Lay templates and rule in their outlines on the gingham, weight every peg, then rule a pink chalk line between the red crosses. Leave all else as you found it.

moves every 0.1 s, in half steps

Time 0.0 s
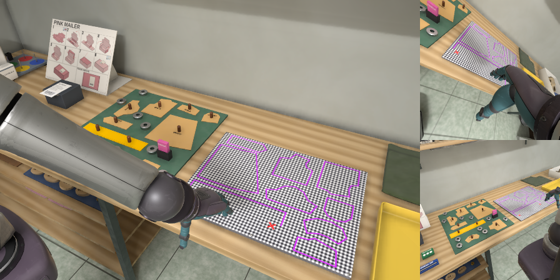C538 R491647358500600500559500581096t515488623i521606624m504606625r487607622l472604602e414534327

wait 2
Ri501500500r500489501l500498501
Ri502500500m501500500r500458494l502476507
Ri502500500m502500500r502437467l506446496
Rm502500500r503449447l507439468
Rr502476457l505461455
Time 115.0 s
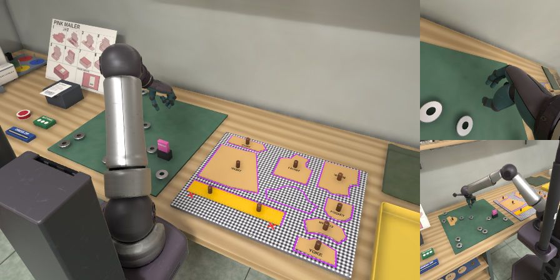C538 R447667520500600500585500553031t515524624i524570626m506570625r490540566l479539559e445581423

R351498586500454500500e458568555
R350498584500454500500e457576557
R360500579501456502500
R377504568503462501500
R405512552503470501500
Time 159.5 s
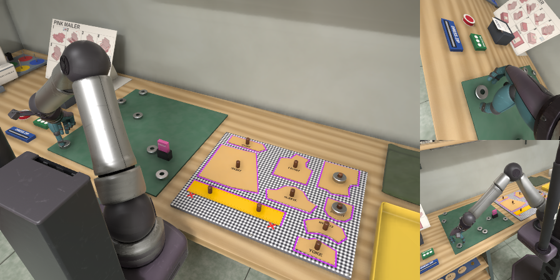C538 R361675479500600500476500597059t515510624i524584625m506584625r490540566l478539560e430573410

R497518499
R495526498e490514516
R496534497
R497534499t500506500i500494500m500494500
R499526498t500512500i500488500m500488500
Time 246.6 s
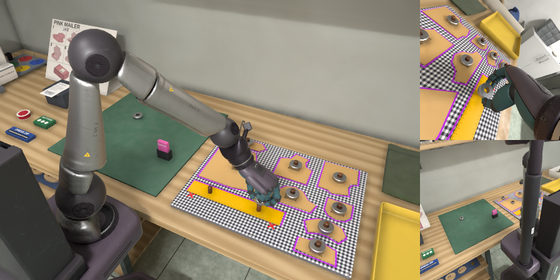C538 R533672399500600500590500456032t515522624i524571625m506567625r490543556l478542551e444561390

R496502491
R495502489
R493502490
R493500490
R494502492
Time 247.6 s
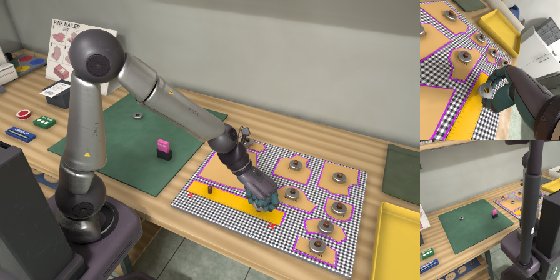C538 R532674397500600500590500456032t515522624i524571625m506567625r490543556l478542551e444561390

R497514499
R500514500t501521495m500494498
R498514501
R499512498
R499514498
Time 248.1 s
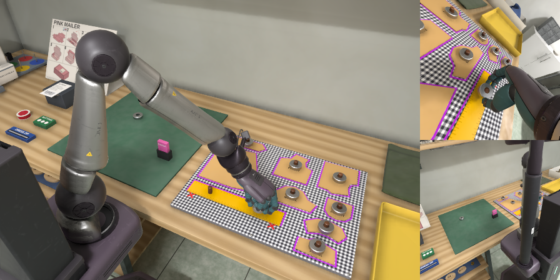C538 R532678397500600500590500456032t514522624i524571625m506568625r490543556l478542551e446562391

R499514498
R499514498
R499512498
R497510499
hold
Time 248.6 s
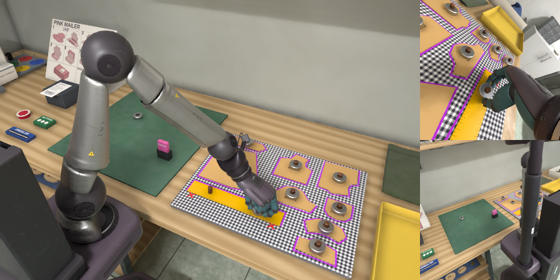C538 R532680396500600500590500456032t514522624i524571625m506568625r490543556l478542551e448563393

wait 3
R500504500t501511498i499494499m500497499
Rt500499500i500499500m500499500
R500502500t500498500i500502500m500502500
R498496501t500496500i500504500m500504500
R496478504500498500500t500491500i500511500m500513500r500499502l500499501
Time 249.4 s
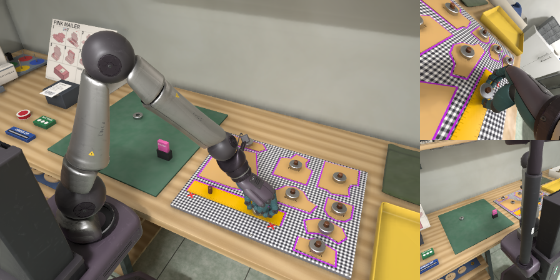C538 R532680397500600500590500456037t514520624i524573625m506570625r490543556l478542551e448563393

R493456513500496500500t501488500i500515500m500516500r500499504l501497503
R482434536500492500500t501492500i500509500m500511500l500499504
R470424566500486500500i500502500m500504500r500499506l500499503
R456438600500480500500r500499505l500501504
R443460627500474500500r500499505l501499504
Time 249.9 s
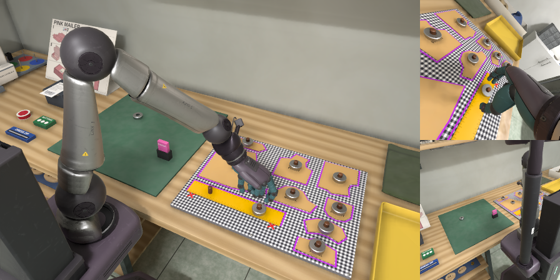C538 R528670405500600500592500461060t515509624i524584626m506584625r490541563l478540556e439559389

R435482644500470500500r500500502l501499504e475494504
R430492651500466500500t500501500r500500502e487498511
R429496654500466500500e497502517
R428498656500466500500
R428500656501466502500
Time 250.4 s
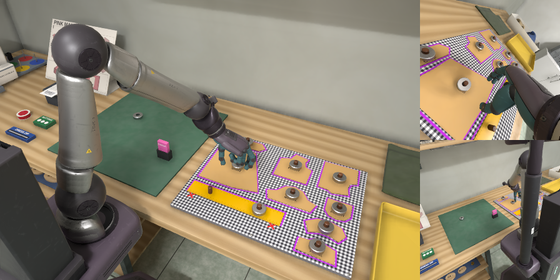C538 R515667435500600499598500482059t515510624i524584626m506584625r490540566l479539559e436559392

R428500656501466502500
R428500656501466502500
R428500656500466500500
R428500656502466499500
R428500656502466499500
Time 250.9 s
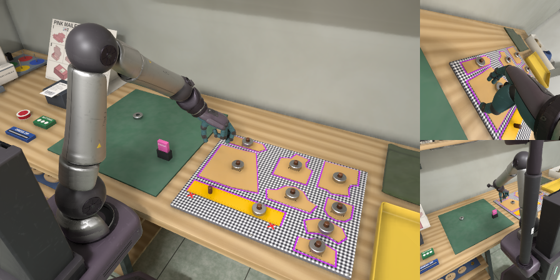C538 R501668466500600499600500505059t515510624i524584626m506584625r490540566l479539559e439562401

R428500656503466501500
R428500656501466502500e525532568
R428500656501466502500e524538571
R428498656500466500500e522542576
R429498654502466499500e518546581
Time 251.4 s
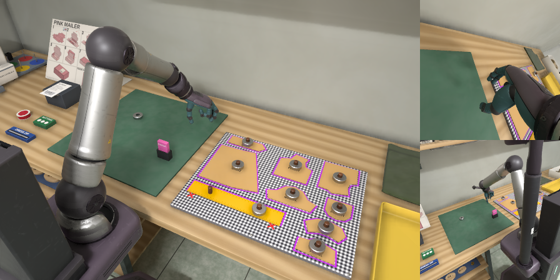C538 R487668498500600499596501528059t515510624i524584626m506584625r490540566l479539559e444568415

R429498654502466499500e515552584
R429500654503466501500
R430500656503468501500
R430500656503468501500
R432500650502468499500
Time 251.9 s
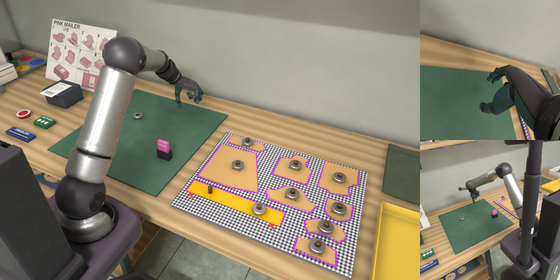C538 R474668529500600499587501549059t515510624i524584626m506584625r490540566l479539559e446580432

R439500633502470499500
R448498611502474499500
R465498578
R477498547501490502500
R489498523
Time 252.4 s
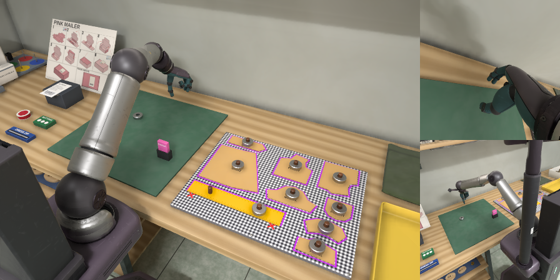C538 R464668550500600499578500562059t515510624i524584626m506584625r490540566l479539559e444592445

hold
R500498500502498499500
hold
hold
hold
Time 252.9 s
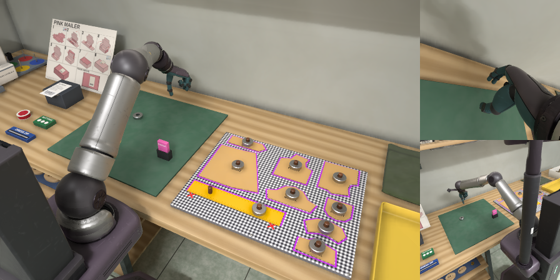C538 R463668551500600500577500563059t515510624i524584626m506584625r490540566l479539559e444593446

hold
hold
hold
R503496496
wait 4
B493503500
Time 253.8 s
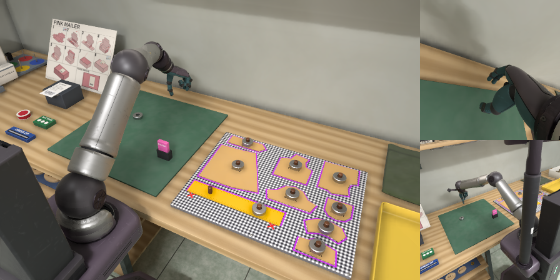C538 R464668551500600500577500563059t515510624i524584626m506584625r490540566l479539559e444593445

B482510500
B469518500
B459524500
B452528500
B449530500
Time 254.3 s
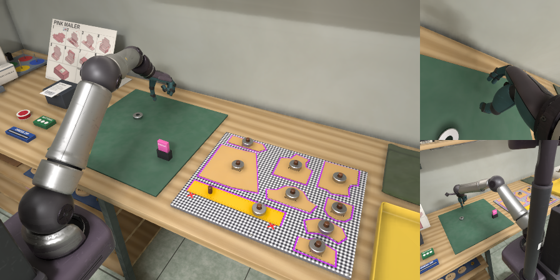C538 R444667538500600500577500563059t515510624i524584626m506584625r490540566l479539559e427592434

B449530499
B453527499
B459524500
B468518500
B480512500
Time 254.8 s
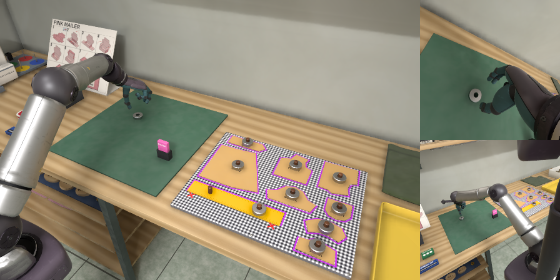C538 R422667525500600500577500563059t515510624i524584626m506584625r490540566l479539559e404593420

B492505500
hold
hold
hold
hold
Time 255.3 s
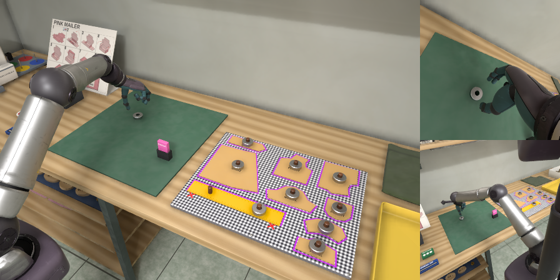C538 R422668524500600500577500563059t515510624i524584626m506584625r490540566l479539559e402593419

hold
hold
hold
R501502497
R500506500
R498516501
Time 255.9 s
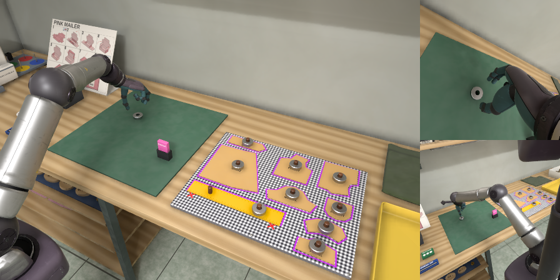C538 R422668524500600500577500563059t515510624i524584626m506584625r490540566l479539559e402593419

R497526504
R497536504
R497540504
R496542502
R498542501
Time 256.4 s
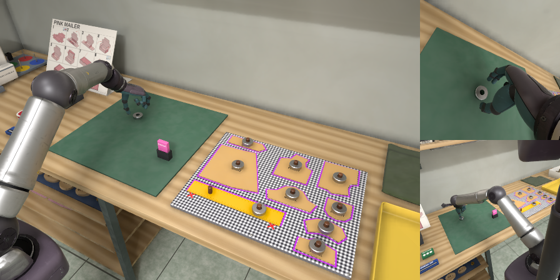C538 R421675525500600500577500563059t515510624i524584626m506584625r490540566l479539559e401596421

R500542500
R502538499t500506500i500494500m500494500
R501528497t500512500i500488500m500488500
R501518497t500512500i500488500m500488500
Rt500511500i500489500m500489500
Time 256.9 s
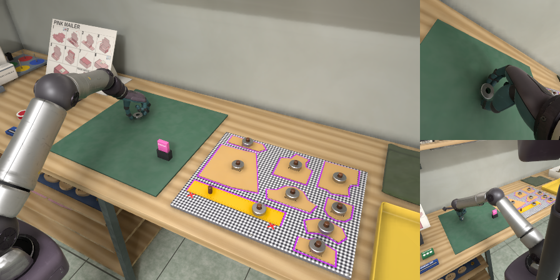C538 R421682526500600500577500563039t515519624i524574626m506574625r490540566l479539559e401598423

Rt500504500i500497500m500495500
Rt500502499i500497499m500499499
Rt501510497i499494498m500496498r500500498l500500498
Rt502519495i499490497m500493497r500500497
Rt502521495i498489498m499492498l501500497
Rt502521495i498488497m499491497r500500497
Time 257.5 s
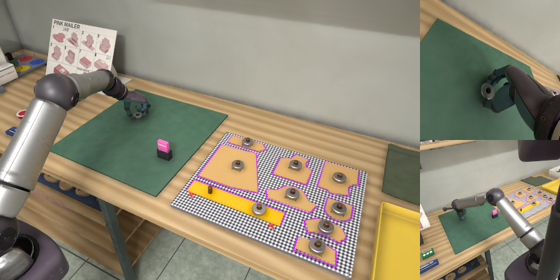C538 R421682526500600500577500563034t515522624i524571625m506570625r490540564l479539557e401598423

R500490496r500500497l501501497
R504476494m500491497
R512448483r500500497l500500498
R523420466t501520495l500500498
R544400436r500500497l500500498e527428433
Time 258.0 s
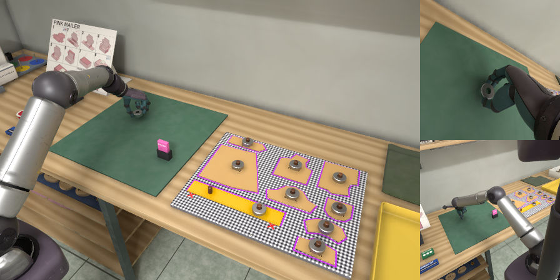C538 R422677524500600500577500563033t515522624i523571625m506570625r491540560l479540554e401595420

R562392409e535414409
R581400384
R589414369i499488498r499501498l500501499
R593442360
R594466357
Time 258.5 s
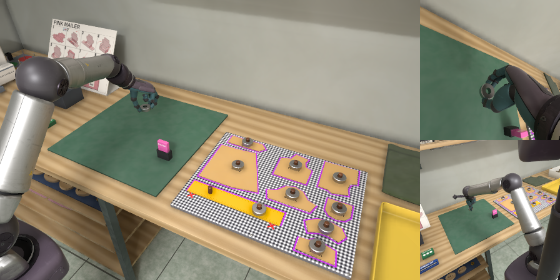C538 R437659503500600500577500563033t515522624i524571626m506570625r490541557l479541552e407577399

R596486356
R599494357r500502499l500501499e518456397
R599498357
R597498358
R595498359
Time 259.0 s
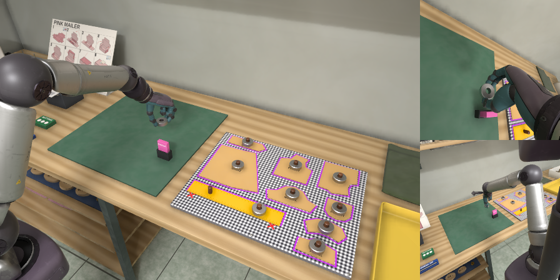C538 R456657475500600500577500563033t515522624i524571626m506570625r490543556l478542551e410568379

R596498356
R597498358
R597498358e517490413
R597498358
R597500358
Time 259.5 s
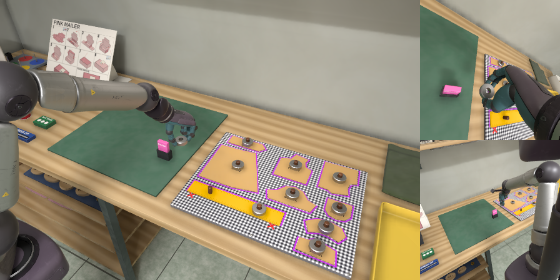C538 R475657447500600500577500563033t515522624i524571626m506570625r490543556l478542551e412565362

R595504359
R592512362
R583530376
R569550396
R548564427
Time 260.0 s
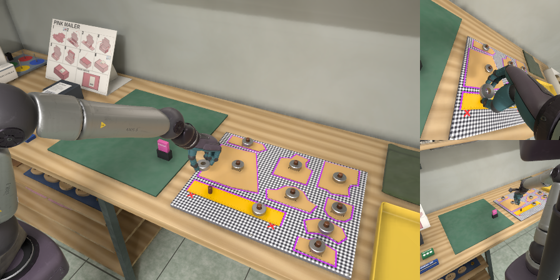C538 R493661422500600500577500563033t515522624i524571626m506570625r490543556l478542551e418567348

R529568454
R513554476
R504536489
R500518496
hold
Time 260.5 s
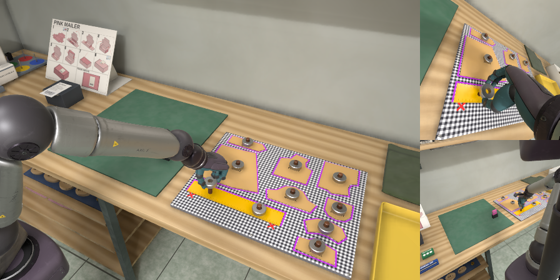C538 R497672416500600500577500563033t515522624i524571626m506570625r490543556l478542551e424570346

hold
hold
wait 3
R496496502
hold
hold
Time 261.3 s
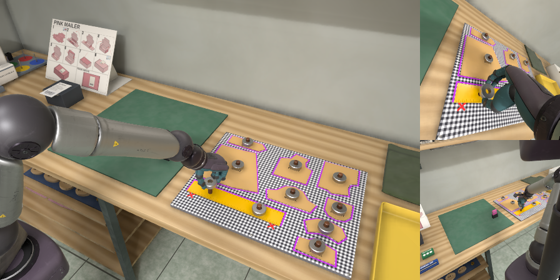C538 R497672416500600500577500563033t515522624i524571626m506570625r490543556l478542551e424570347

R496498500
hold
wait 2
R497492499
R496484500
R484474504500502500500
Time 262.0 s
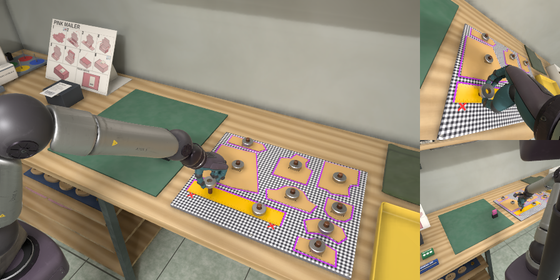C538 R496671417500600500577500563033t515522624i524571626m506570625r490543556l478542551e423570347

R465466511500504500500
R433472522500510500500
R402482536500516500500e416456551
R376490546500522500500
R359494553500524500500
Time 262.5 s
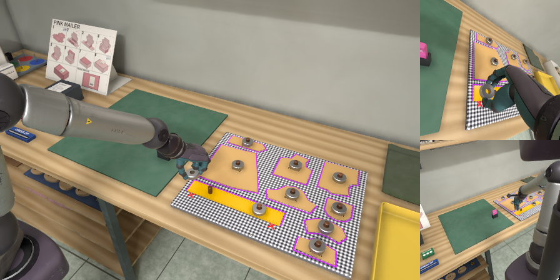C538 R480667423500600500583500556033t515522624i524571626m506570625r490543556l478542551e411563354

R352498554500526500500
R353504551502526499500
R368520545502524499500t503520495i498487496m500492498
R390538539502518499500
R424554527501512502500
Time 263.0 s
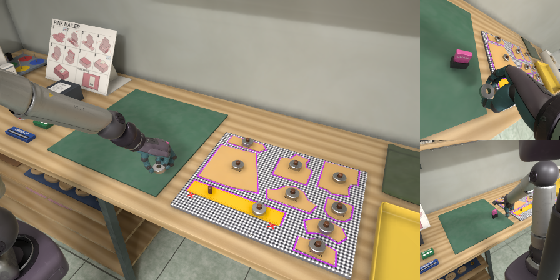C538 R455671432500600500590500543033t515522624i523570625m506570625r490543556l478542551e393559365

R453558517501508502500e512510541
R477548507
R490534503
R496518500
hold
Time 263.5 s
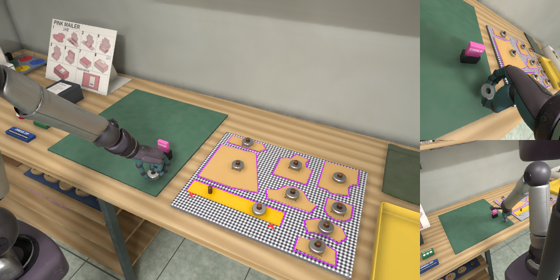C538 R451679434500600500591500540033t516522624i523570625m506570625r490543556l478542551e395560371

hold
Rt501521495i499488497
hold
hold
hold
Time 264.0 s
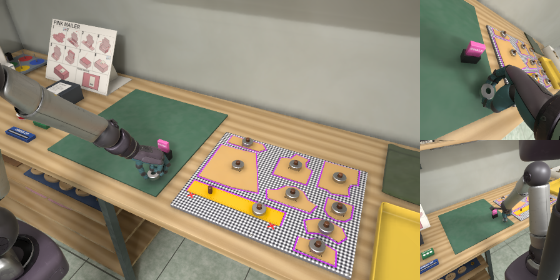C538 R450679434500600500591500541033t515522624i524570625m506570625r490543556l478542551e395560372

hold
R501498497
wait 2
R501500497
R501504497
R499512498
R499516498
R499516498
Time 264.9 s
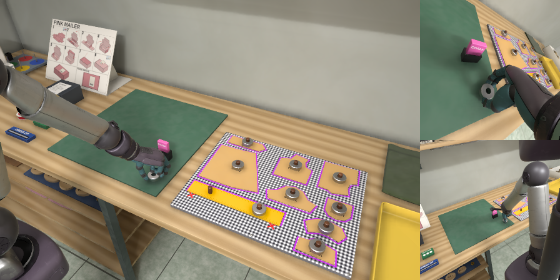C538 R451681434499600500591500541033t515522624i524570625m506570625r490543556l478542551e395561373

R501512497
hold
R499502498
hold
hold
hold
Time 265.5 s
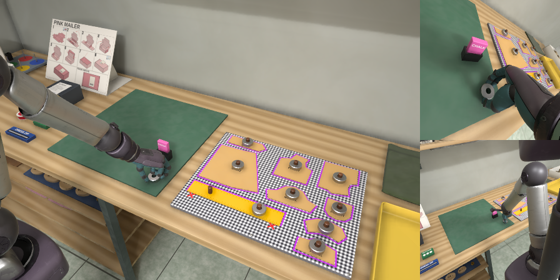C538 R451682434500600500591500540033t515522624i524570625m506570625r490543556l478542551e396561374

R499502498t501511498i499494499m500496499
Rt499500500i500499500m500499500
Rt500498500i500502500m500502500
R501496497t500496500i500505500m500504500
R504478496t501491500i500512500m500512500r500499502l500499501
R514454493t501489500i500515500m500513500r500497503l501498505
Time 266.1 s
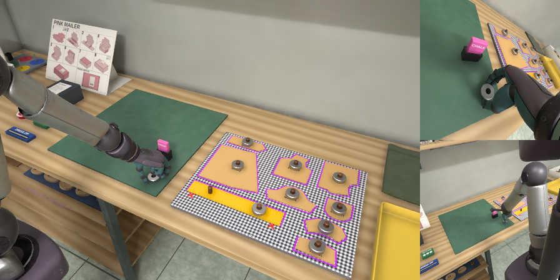C538 R451682434500600500591500540044t515516624i524576625m506575625r490543556l478541551e396561374

R538430483502502499500t500493500i500509500m500509500r500498506l500499504
R565418470i500503500r500499504l501498504
R599428457500504500500i500499500l500499504
R625448446500506500500r500500502l501499504
R646472438500506500500t500501500r500500502
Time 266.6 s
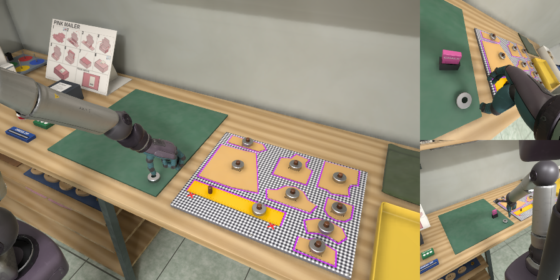C538 R464669428500600500592500538060t515509624i524584625m506584625r490540562l478539558e396559365

R655486434500506500500r500500502
R657494430499506498500r500500502e588526474
R659496429499506498500r500500502
R659498429501506497500r500500502
R657498430502506499500
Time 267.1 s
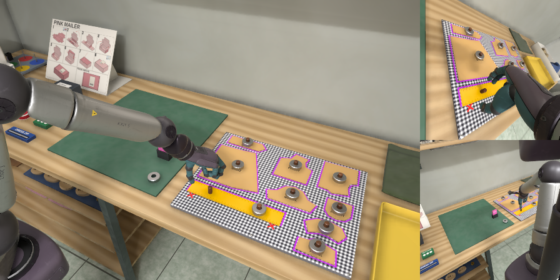C538 R495667416500600500594500534059t515510624i524584625m506584625r490540565l479539559e412564360

R656498431502506499500
R652500433499506498500
R635504439499506498500
R615512447501506497500
R580524463e557548480
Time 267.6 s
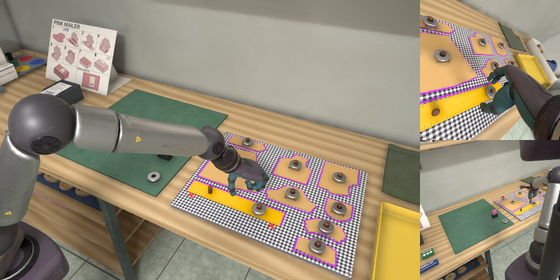C538 R524668403500600500595500531059t515510624i524584625m506584625r490540566l479539559e430575353

R548534476e543538488
R523532488
R509524496
hold
R497504499500500500500
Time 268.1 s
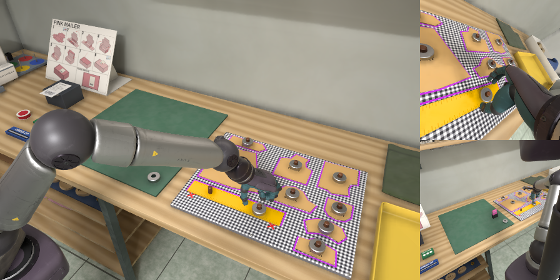C538 R531674400500600500595500530059t515510624i524584625m506584625r490540566l479539559e436580352

hold
R497500499
hold
hold
R497498499
hold
hold
R496496500
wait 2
